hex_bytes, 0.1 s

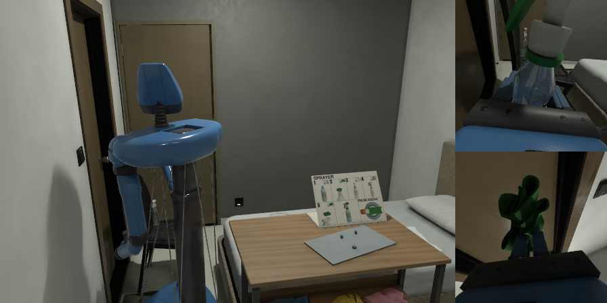R -657 576 2135, -86 -33 -39, 42 -1 -91, 13. L -618 1103 1893, 11 18 98, 99 0 -11, 56. Base. Camera 1735, -1 27 96, 100 2 0

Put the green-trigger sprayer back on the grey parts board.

8D37E47328518B5860EA780080080080080080083A800800800
